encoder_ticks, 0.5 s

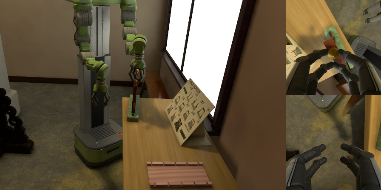R joints 12 -16 52 66 134 128 75, 463 -277 100, 0 0 -100, 68 73 0, 35, tips 18 -25 146, 18 25 147, -18 25 146, -18 -25 146. L joints -29 49 3 66 104 165 154, 580 -76 272, 0 1 -100, -93 -36 0, 19, tips 19 17 146, 18 -18 146, -18 -5 145, -18 4 145. Torso joints 761. Base. Camera 1656 -987 842, -67 61 -43, 64 76 8
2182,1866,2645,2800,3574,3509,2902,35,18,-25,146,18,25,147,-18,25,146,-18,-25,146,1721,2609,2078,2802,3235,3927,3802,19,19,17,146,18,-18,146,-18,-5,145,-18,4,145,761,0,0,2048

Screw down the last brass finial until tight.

2182,1866,2644,2800,3574,3509,2902,34,18,-25,146,18,25,147,-18,25,146,-18,-24,146,1726,2613,2092,2771,3290,3872,3593,4,19,-8,133,18,18,126,-18,29,122,-18,-30,122,761,0,0,2048
